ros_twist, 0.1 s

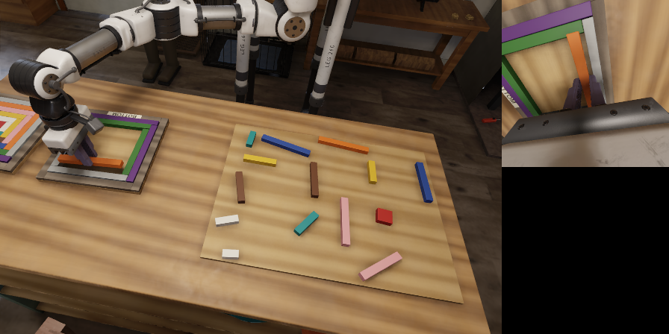R 732 -422 59, -1 6 -100, 100 6 0, 16. Base. Camera 1125 13 641, -61 -6 -79, -17 98 6

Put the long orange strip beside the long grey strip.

twist: {linear: {x: 0.019, y: -0.007, z: -0.016}, angular: {x: 0.00, y: 0.00, z: 0.00}}
gripper: {position: 0.009}
cmd_vel: {linear: {x: 0.000, y: 0.000}, angular: {z: 0.00}}
